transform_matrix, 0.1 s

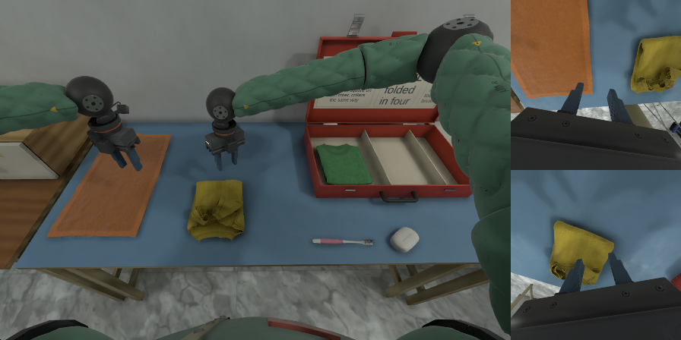R 622 96 130, -12 3 -99, 57 -82 -9, 45. L 564 368 189, -11 -4 -99, -27 -96 7, 44. Base. Head 0 50. Camera 140 5 679, 64 0 -77, 0 -100 0
right matrix: 0.816 0.566 -0.115 0.622 0.572 -0.819 0.034 0.096 -0.075 -0.094 -0.993 0.130; gripper: 0.045
left matrix: 0.957 -0.268 -0.112 0.564 -0.274 -0.961 -0.042 0.368 -0.097 0.070 -0.993 0.189; gripper: 0.044
base: 0.000 0.000 0.000
head: -0.001 0.871

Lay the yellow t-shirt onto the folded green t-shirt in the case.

right matrix: 0.895 0.428 -0.128 0.622 0.437 -0.898 0.047 0.092 -0.095 -0.098 -0.991 0.128
left matrix: 0.983 -0.143 -0.116 0.568 -0.151 -0.987 -0.057 0.358 -0.106 0.074 -0.992 0.183
